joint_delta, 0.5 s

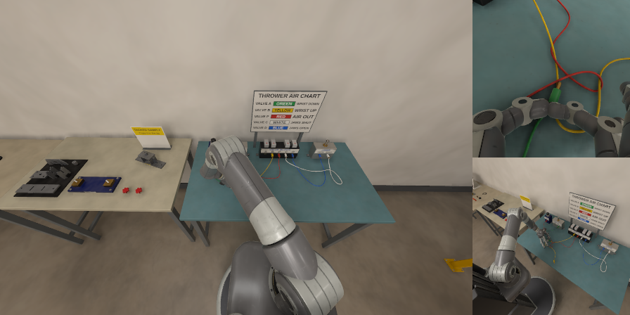R joints -37 69 1 84 147 -71 67, 586 181 15, 22 -67 -71, -88 -45 16, 0, tips 0 -14 159, 30 107 170, 0 4 155, -30 108 169. Torso joints 869. Base. Head 6 49. Camera 18 165 915, 66 7 -75, 10 -99 0

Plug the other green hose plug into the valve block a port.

R508458499540468513472500t500520486i500491505m500478485r500487507 E499500
